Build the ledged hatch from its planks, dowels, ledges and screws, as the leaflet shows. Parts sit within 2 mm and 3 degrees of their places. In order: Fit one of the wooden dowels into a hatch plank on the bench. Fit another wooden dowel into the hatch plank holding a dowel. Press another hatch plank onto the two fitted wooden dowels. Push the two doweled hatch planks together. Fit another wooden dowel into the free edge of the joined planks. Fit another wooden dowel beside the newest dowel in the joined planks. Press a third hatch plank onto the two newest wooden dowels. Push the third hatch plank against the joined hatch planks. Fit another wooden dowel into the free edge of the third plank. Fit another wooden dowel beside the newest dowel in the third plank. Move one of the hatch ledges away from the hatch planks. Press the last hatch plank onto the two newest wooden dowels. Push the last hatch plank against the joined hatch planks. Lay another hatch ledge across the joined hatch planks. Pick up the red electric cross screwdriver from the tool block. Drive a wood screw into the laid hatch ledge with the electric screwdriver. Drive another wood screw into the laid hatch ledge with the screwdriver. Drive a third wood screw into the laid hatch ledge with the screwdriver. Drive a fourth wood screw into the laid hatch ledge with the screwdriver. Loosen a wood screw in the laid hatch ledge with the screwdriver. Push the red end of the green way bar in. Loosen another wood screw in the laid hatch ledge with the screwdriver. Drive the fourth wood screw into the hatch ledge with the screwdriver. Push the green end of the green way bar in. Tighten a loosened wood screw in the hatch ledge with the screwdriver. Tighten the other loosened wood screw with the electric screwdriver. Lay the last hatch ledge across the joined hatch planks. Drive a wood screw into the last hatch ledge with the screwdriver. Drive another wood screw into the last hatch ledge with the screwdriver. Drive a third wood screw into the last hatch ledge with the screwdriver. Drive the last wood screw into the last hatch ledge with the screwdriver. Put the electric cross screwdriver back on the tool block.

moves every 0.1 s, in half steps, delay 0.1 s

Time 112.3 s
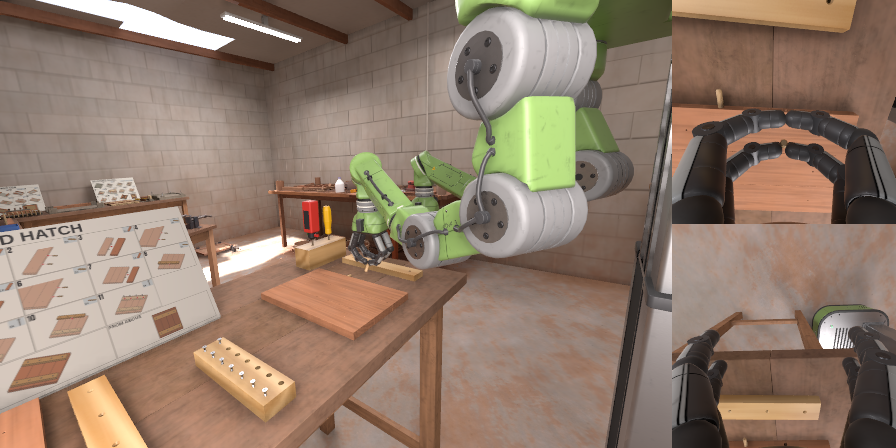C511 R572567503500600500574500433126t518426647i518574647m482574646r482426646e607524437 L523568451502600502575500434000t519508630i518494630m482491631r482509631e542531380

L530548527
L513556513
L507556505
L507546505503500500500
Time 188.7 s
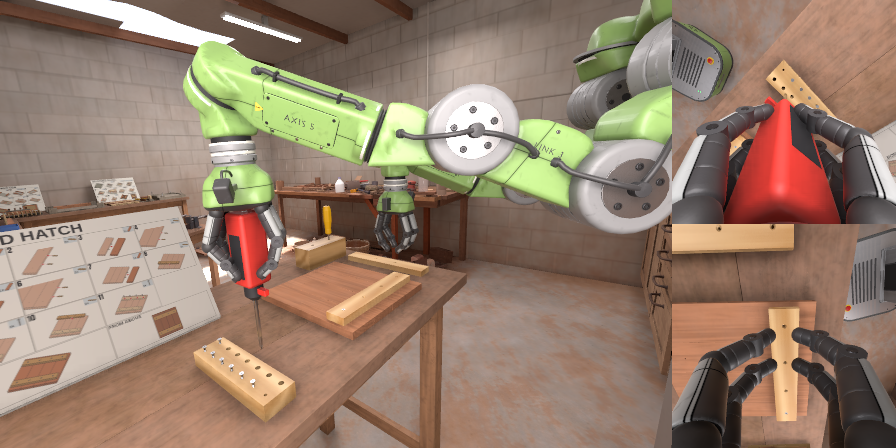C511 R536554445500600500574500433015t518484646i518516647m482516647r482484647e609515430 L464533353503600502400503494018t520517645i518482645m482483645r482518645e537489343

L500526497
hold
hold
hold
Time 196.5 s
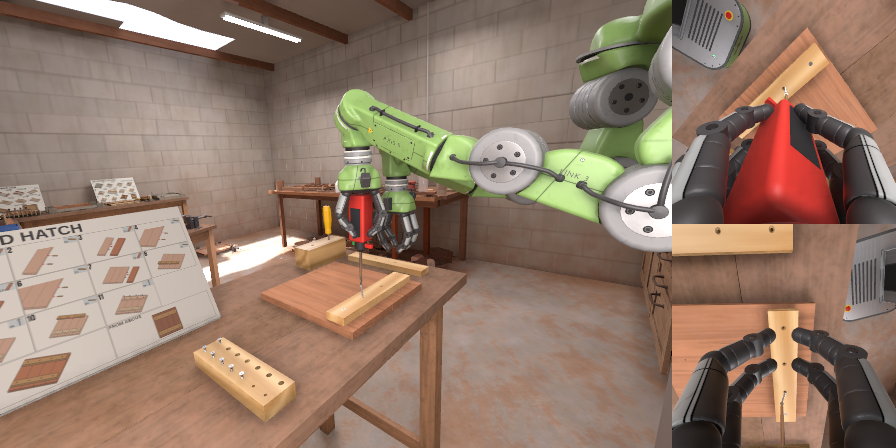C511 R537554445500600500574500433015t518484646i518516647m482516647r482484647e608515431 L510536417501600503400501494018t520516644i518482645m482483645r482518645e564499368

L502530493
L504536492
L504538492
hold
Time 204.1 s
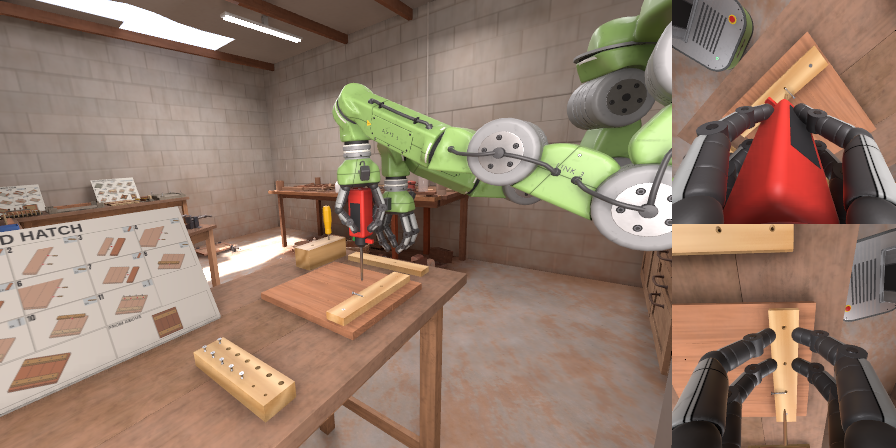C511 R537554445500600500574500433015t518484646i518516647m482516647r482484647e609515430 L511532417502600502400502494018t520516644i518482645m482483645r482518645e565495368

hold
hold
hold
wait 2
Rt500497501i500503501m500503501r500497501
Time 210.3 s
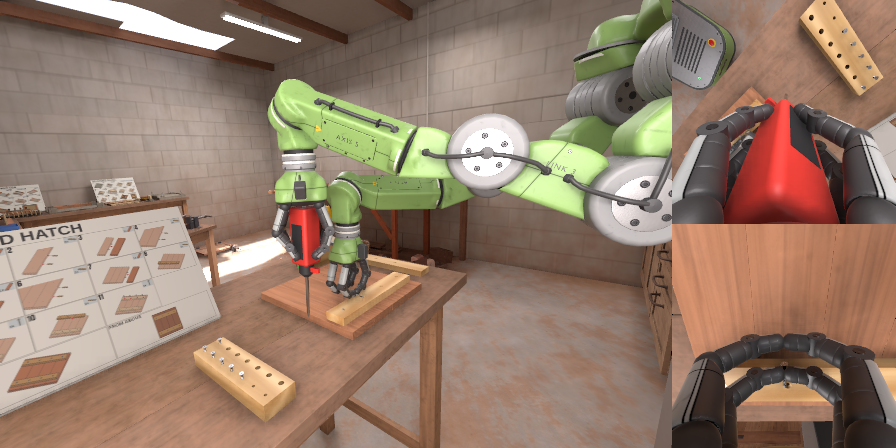C511 R502577423498600502565500576000t518493631i518506631m482507630r482493630e581508422 L482537386500600500400500494018t520516644i518482645m482483645r482518645e551495357

hold
Rt500501499
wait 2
Ri500498499
hold
R504498502
R504494502
R504488502
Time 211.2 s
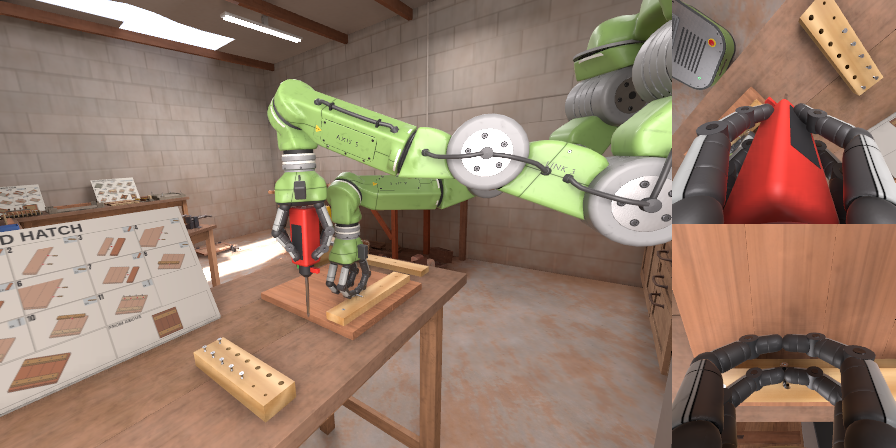C511 R503577423498600502565500576000t518493630i518506630m482507630r482493630e581508422 L482537386500600500400500494018t520516644i518482645m482483645r482518645e551495357

R503484500
R504482499
R504480499
R503474500
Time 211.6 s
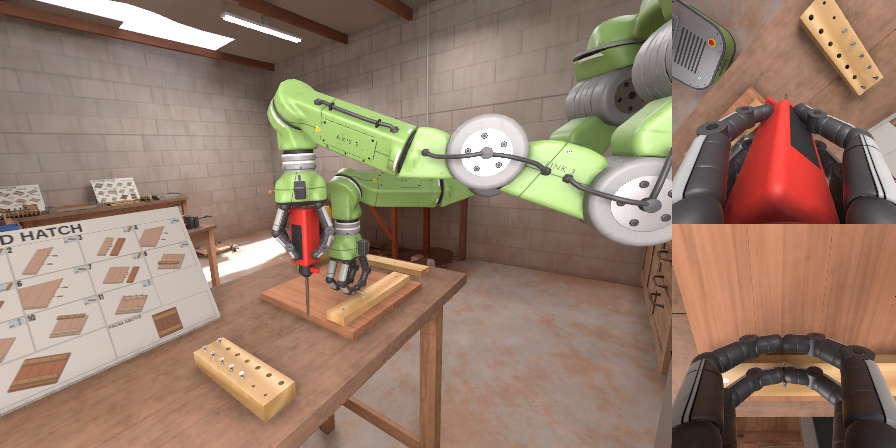C511 R503574423498600502565500576000t518493630i518506630m482507630r482493630e582507422 L482537386500600500400500494018t520516644i518482645m482483645r482518645e551495357

R504468502
R504468502
R504480502
hold
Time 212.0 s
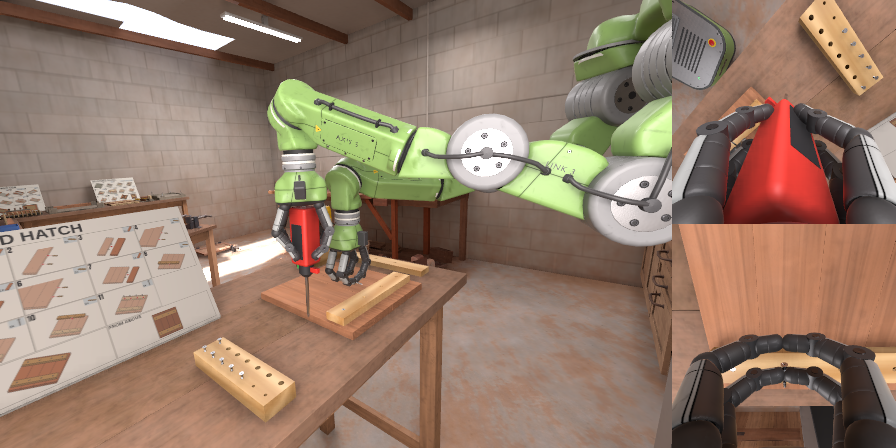C511 R503569423498600502565500576000t518493630i518506630m482507630r482493630e582506422 L482537386500600500400500494018t520516644i518482645m482483645r482518645e551495357

hold
hold
hold
R506496498505498506500
R507492496510494512500
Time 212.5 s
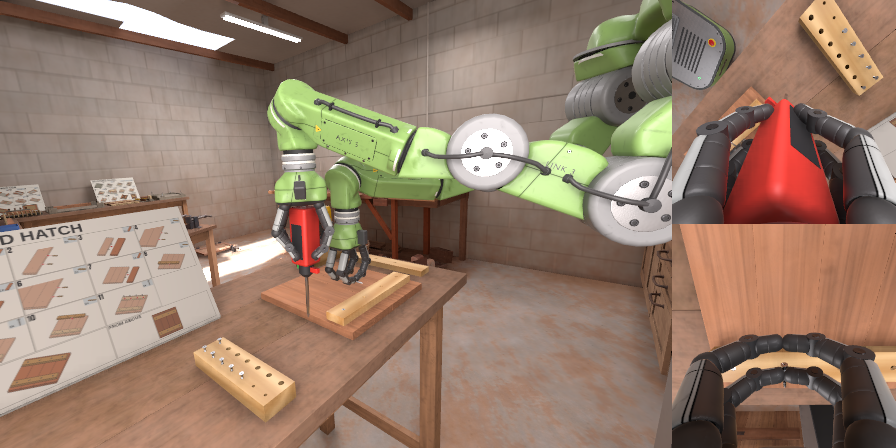C511 R502568423497600503565500576000t518493630i518506630m482507630r482493630e583506422 L482537386500600500400500494018t520516644i518482645m482483645r482518645e551495357

R511492494517490520500
R511490494519488526500
R512490493521488529500
R512488493523488530500
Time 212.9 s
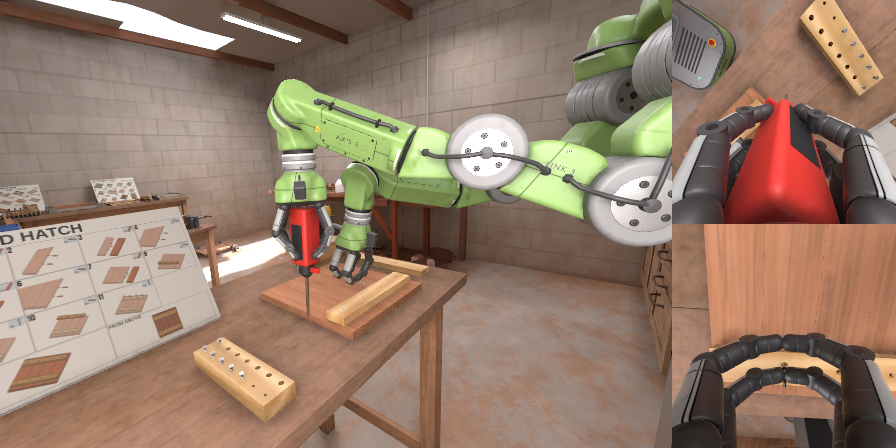C511 R504566422479597515559500581000t518493630i518506630m482507630r482493630e594514418 L482537386500600500400500494018t520516644i518482645m482483645r482518645e551495357

R513490494523486530500
R512492495521486532500
R511492494521486532500
R511490494518488532500
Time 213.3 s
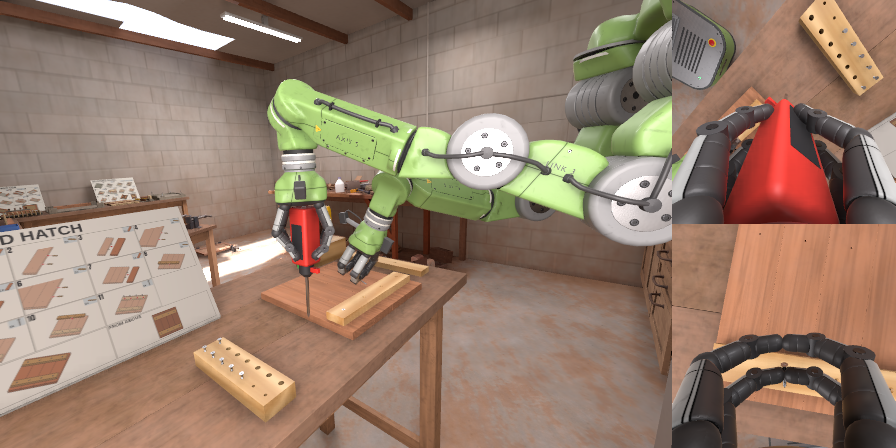C511 R505565421459588524552500586000t518493630i518506630m482507630r482493630e604521417 L482537386500600500400500494018t520516644i518482645m482483645r482518645e551495357

R511490494517488533500
R512492495518486534500
R512494495518486534500
R512494495517488536500
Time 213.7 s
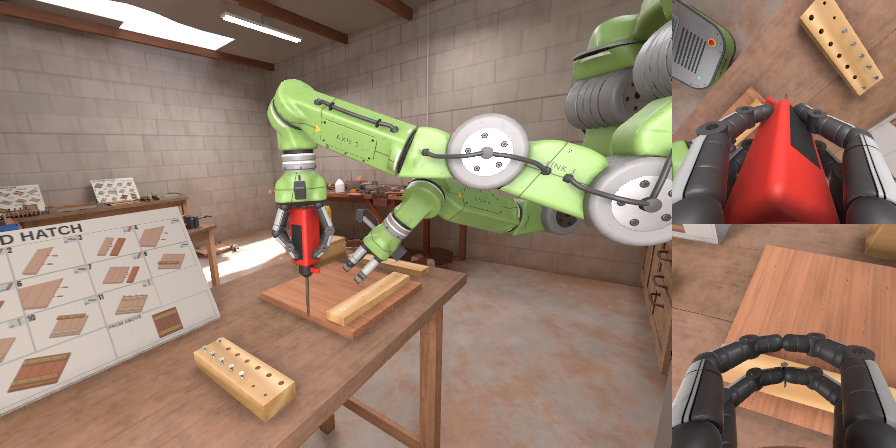C511 R506562420436570530542500591000t518493630i518506630m482507630r482493630e621532417 L482537386500600500400500494018t520516644i518482645m482483645r482518645e551495357

R511496494517488536500
R510496497514486535500
R510496497514486535500
R510496497512488537500
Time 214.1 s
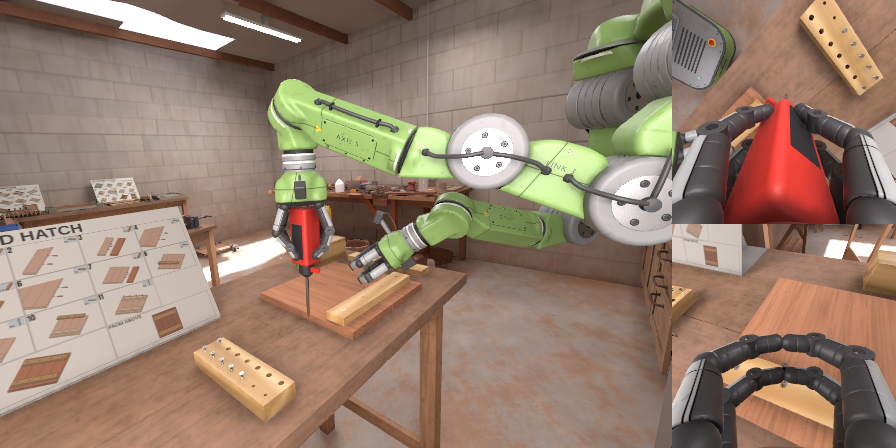C511 R507560419418549529534500594000t518493630i518506630m482507630r482493630e633539419 L482537386500600500400500494018t520516644i518482645m482483645r482518645e551495357

R509498495512488537500
R507500496512486537500
R509504498511486538500
R509510498510488534500
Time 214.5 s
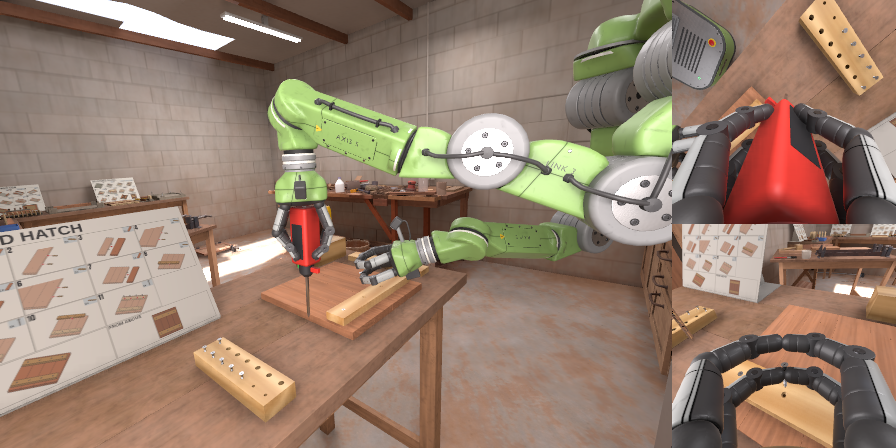C511 R508559418406525524525500597000t518493630i518506630m482507630r482493630e642545421 L482537386500600500400500494018t520516644i518482645m482483645r482518645e551495357

R507524496505492522500
R503532497502496512500
R503526500
hold
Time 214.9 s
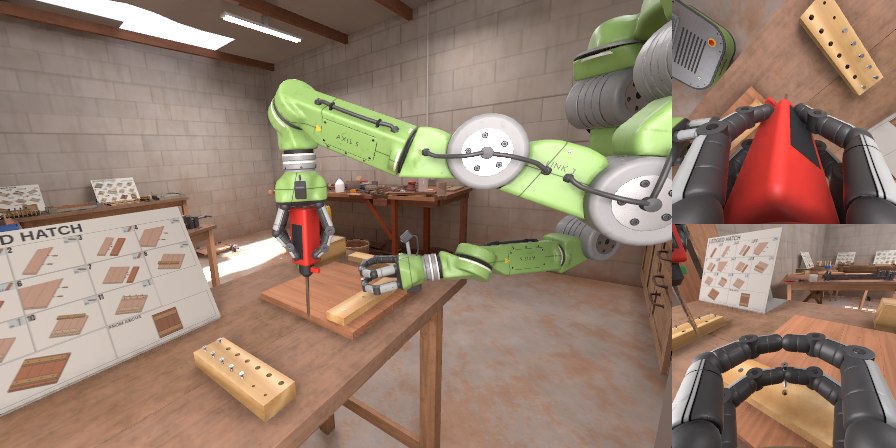C511 R509564417403514521521500598000t518493630i518506630m482507630r482493630e645549421 L482537386500600500400500494018t520516644i518482645m482483645r482518645e551495357

hold
hold
R501500502
R500504500500502500500
R500506500
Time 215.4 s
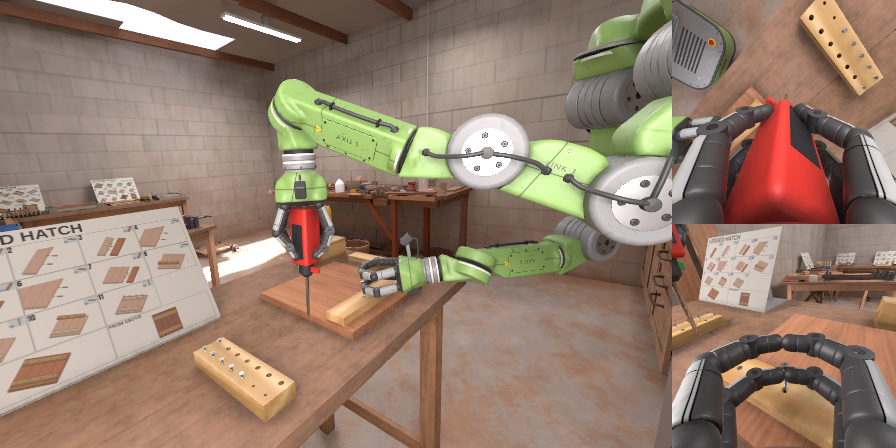C511 R509564418403514521521500598000t518493630i518506630m482507630r482493630e644549421 L482537386500600500400500494018t520516644i518482645m482483645r482518645e551495357

R500508500500502500500
R503510500
R504508499
R507506499
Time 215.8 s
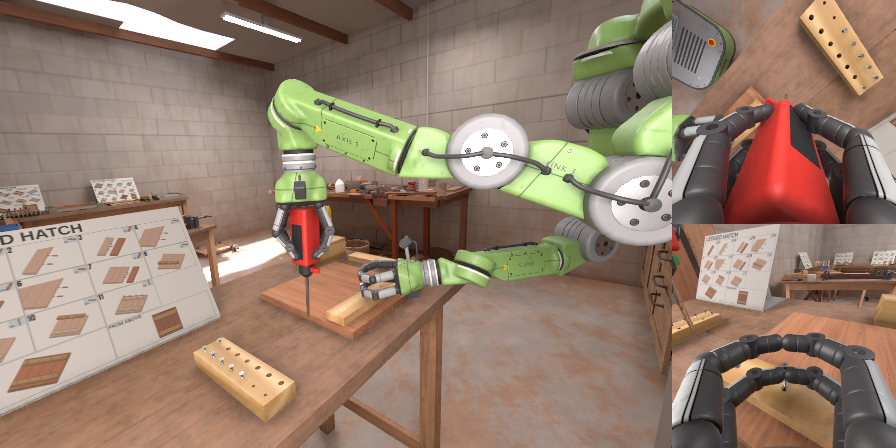C511 R508566418404514522523500597000t518493630i518506630m482508630r482493630e644549421 L482537386500600500400500494018t520516644i518482645m482483645r482518645e551495357

R507502499
hold
R504500499
R504504499
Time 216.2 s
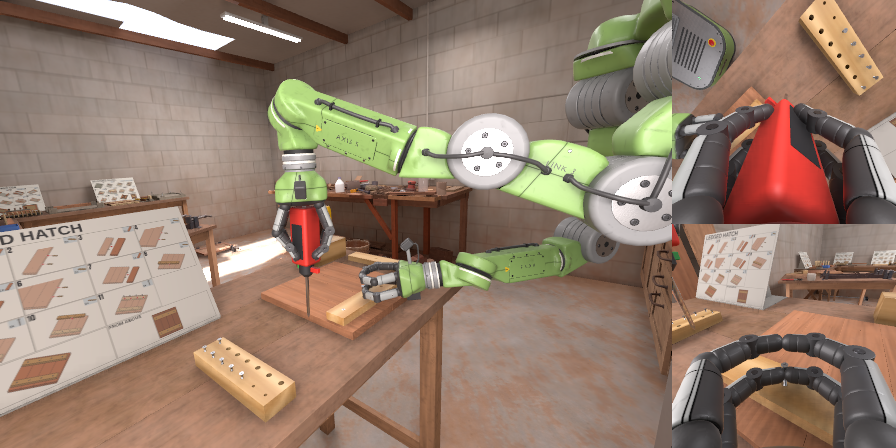C511 R509567417404514522523500597000t518493630i518506630m482508630r482493630e644550421 L482537386500600500400500494018t520516644i518482645m482483645r482518645e551495357

R504506499
R503508500
R503506500
R503504500
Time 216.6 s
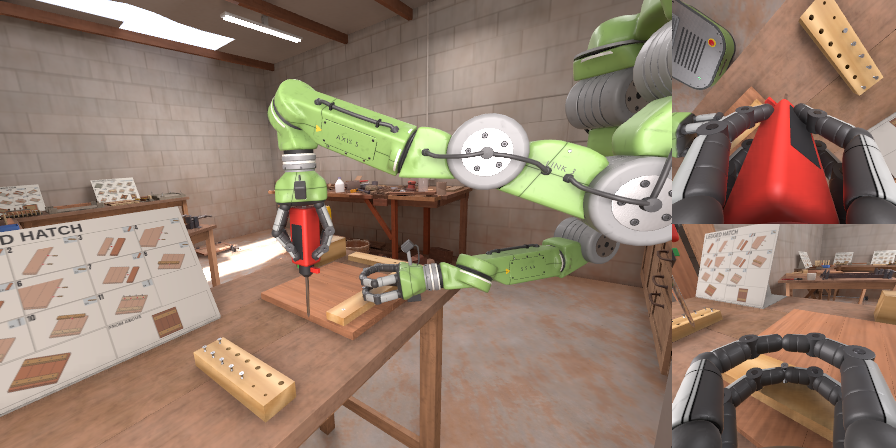C511 R509569417404514522523500597000t518493630i518506630m482508630r482493630e644550421 L482537386500600500400500494018t520516644i518482645m482483645r482518645e551495357

R503502500
R503502500
hold
hold
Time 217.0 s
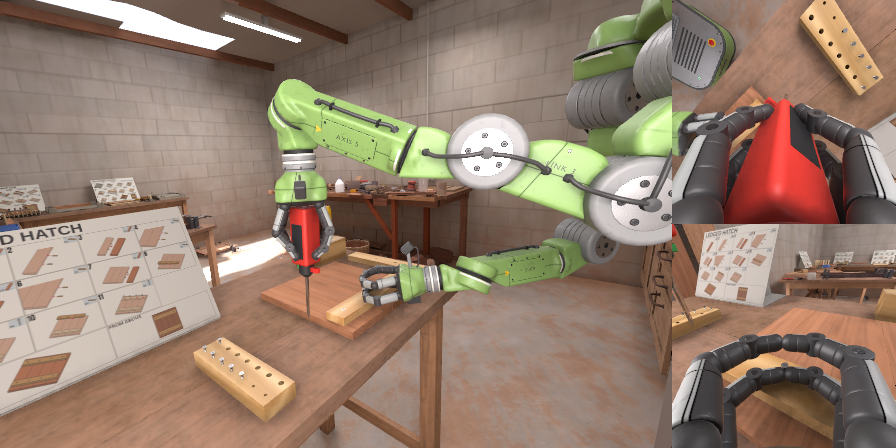C511 R509570417404514522523500597000t518493630i518506630m482508630r482493630e644550421 L482537386500600500400500494018t520516644i518482645m482483645r482518645e551495357

hold
Rt500500499i500499499m500499499r500501499
Rt500495500i500505500m500504500r500495500
Rt500489502i500512501m500510501r500489501
Rt500489501i500514501m500512501r500488501
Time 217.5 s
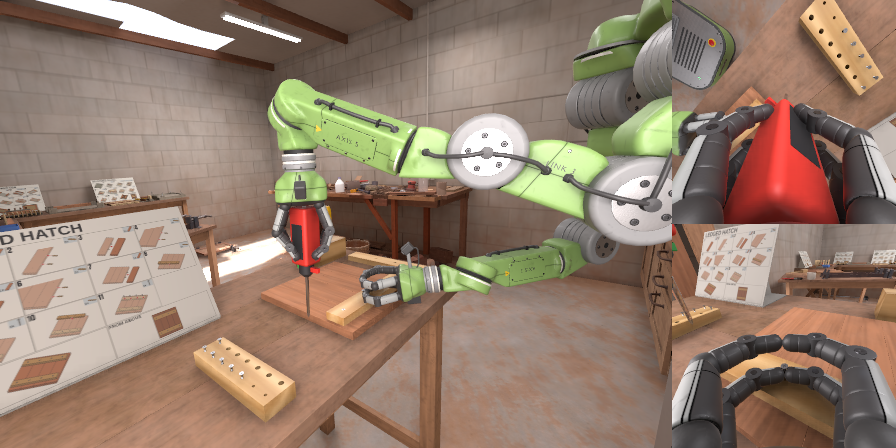C511 R509570417404514522523500597007t518488631i518510630m482511630r482489630e644550421 L482537386500600500400500494018t520516644i518482645m482483645r482518645e551495357

hold
Rt500497499i500505500
Rr500498500
hold
hold
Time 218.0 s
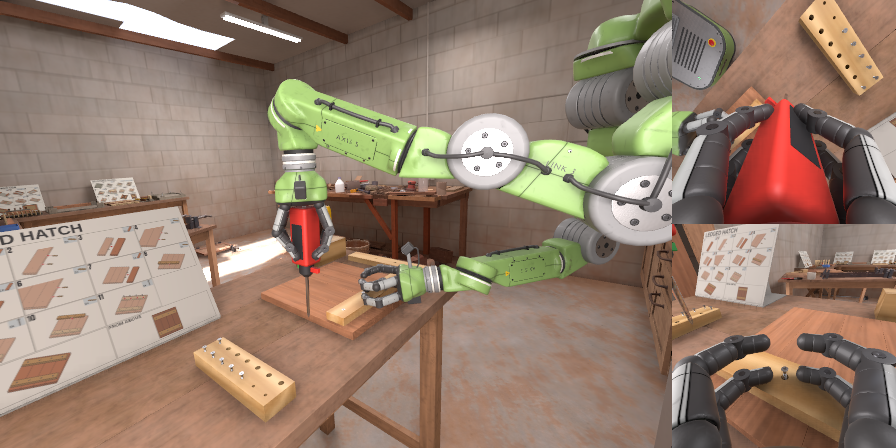C511 R509570417404514522523500597024t518480630i518520631m482520631r482480631e644550421 L482537386500600500400500494018t520516644i518482645m482483645r482518645e551495357

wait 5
R513490497
R526480494
R538468492
R542460491
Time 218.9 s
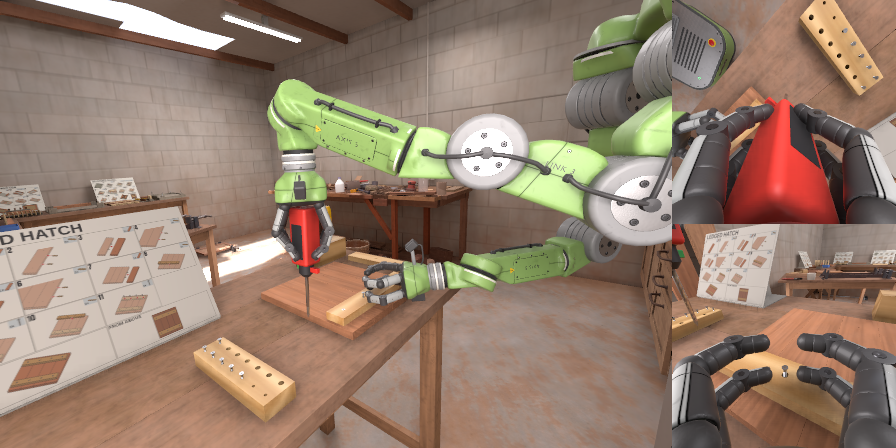C511 R513566416404514522523500597024t518480630i518520631m482520631r482480631e648549422 L482537386500600500400500494018t520516644i518482645m482483645r482518645e551495357

R536450491
R528446493
R515464496
R507486499
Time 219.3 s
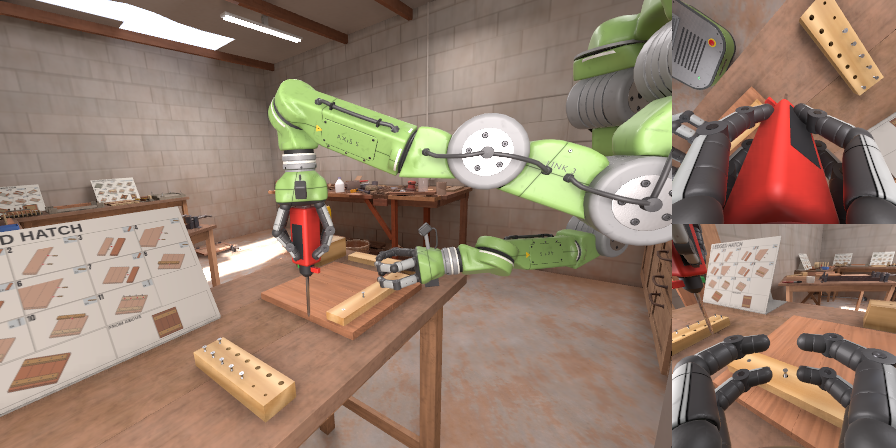C511 R519557415404514522522500597024t518480630i518520631m482520631r482480631e653547424 L482537386500600500400500494018t520516644i518482645m482483645r482518645e551495357

R503498500
hold
R503498503 L505496503
R506498513499502496500 L517492514
R509498524498502488500 L533486530
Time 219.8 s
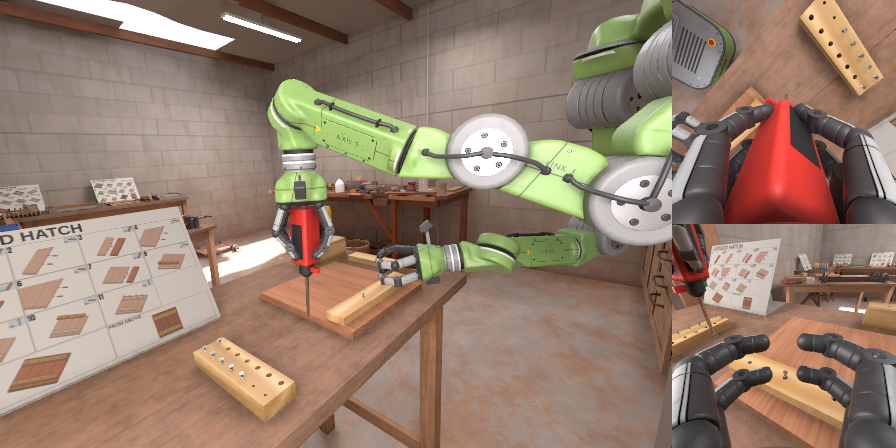C511 R519557415404515522523500597024t518480630i518520631m482520631r482480631e654547424 L482537387500600500400500494018t520516644i518482645m482483645r482518645e551495357

R512496529497502484500 L551480552500500497500
R513498534496504483500e504490499 L563478567
R515496550492506475500 L570476575500500497500
R518496566490508466500 L571476573500500497500
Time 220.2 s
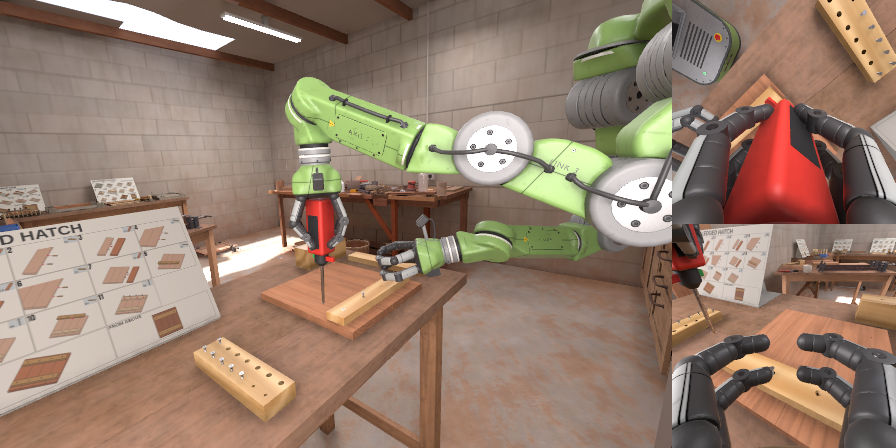C511 R521557422407526524525500597024t518480630i518520631m482520631r482480631e655544424 L493533398501600500400501494018t520516644i518482645m482483645r482518645e557494362

R520494574489508462500 L571474573
R520496574488508461500 L570478572500500497500
R520496574488506461500 L558490561
R520496574488506461500 L544502544
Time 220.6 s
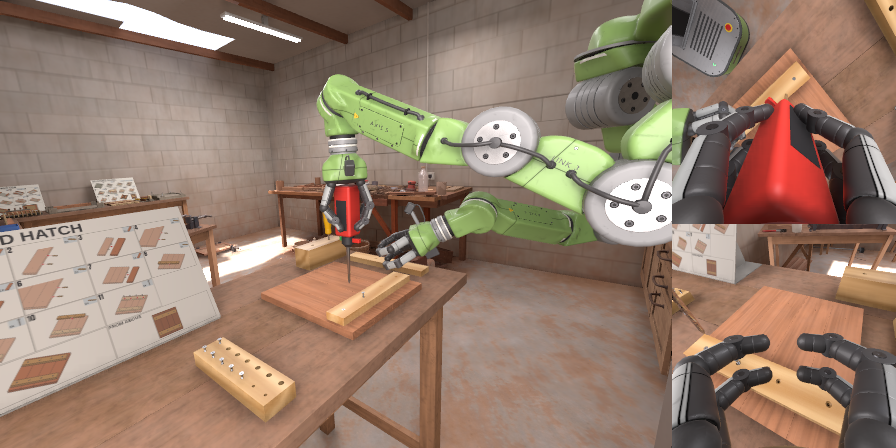C511 R525557437418551526530500595024t518480630i518520631m482520631r482480631e651537422 L506529413502600500400502494018t520516644i518482645m482483645r482518645e563492368

R519496576486508462500 L525518524
R519496576486508462500 L512526508502500499500
R519496576486508462500 L503518500
R520496574488508461500 L500506497502500499500
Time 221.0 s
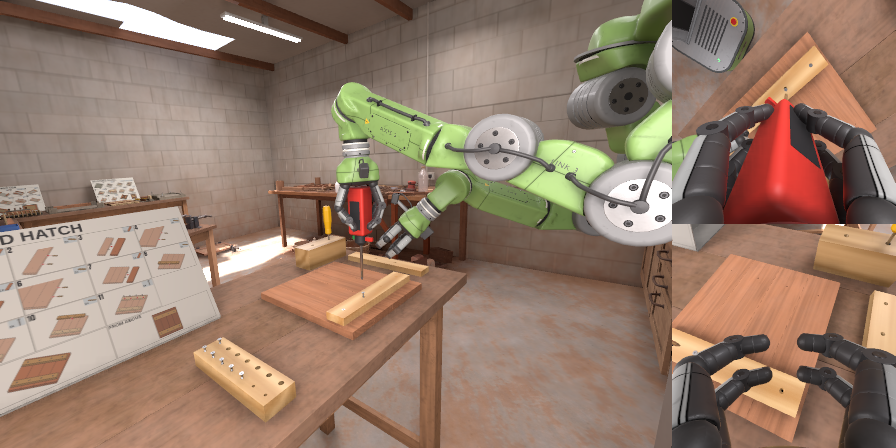C511 R529558453436573523534501594024t518480630i518520631m482520631r482480631e640531424 L511534418503600500400503494018t520516644i518482645m482483645r482518645e564496369

R520496574485508460500e421470537
R519498576484508462500
R520498577484508462500
R520496577485508463500
